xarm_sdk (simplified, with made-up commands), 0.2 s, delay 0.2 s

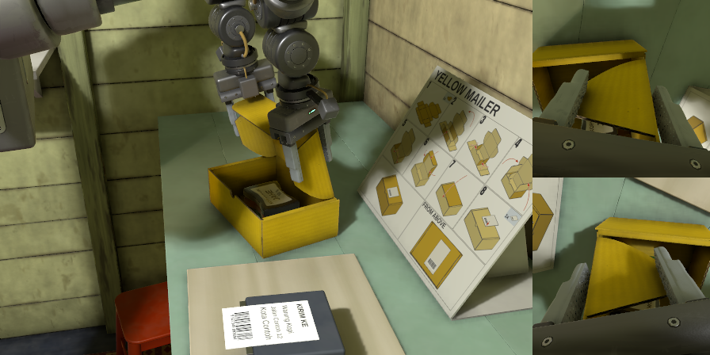R 554 -86 155, 20 2 -98, -90 -38 -20, 65. L 527 126 157, 21 3 -98, 97 -13 20, 64. Base. Camera 174 -901 571, 31 84 -44, 94 -35 -1
right.set_servo_cartesian([554.4, -85.8, 154.8, -168.6, -3.2, -67.9])
right.set_gripper_position(500)
left.set_servo_cartesian([526.8, 125.8, 157.1, 168.5, -3.3, 82.8])
left.set_gripper_position(498)
base.move(0.0, 0.0, 0.0)

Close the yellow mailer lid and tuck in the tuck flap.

right.set_servo_cartesian([529.2, -88.7, 120.1, -151.5, -7.5, -69.5])
right.set_gripper_position(495)
left.set_servo_cartesian([501.1, 122.3, 121.2, 151.7, -7.2, 84.3])
left.set_gripper_position(493)
